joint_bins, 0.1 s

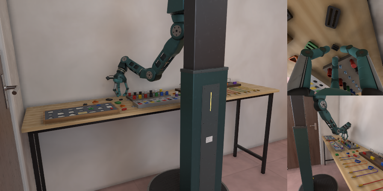R joints -22 33 81 43 -108 105, 487 241 44, 0 0 -100, 39 -92 0, 33, tips 0 -25 152, 22 13 152, -21 12 152. Torso joints 615. Base. Camera -1042 831 426, 87 -44 -24, -46 -89 -3

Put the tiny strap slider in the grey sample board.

128 127 125 127 131 125 58 128 128 128 128 128 128 128 128 128 128 128 128 128
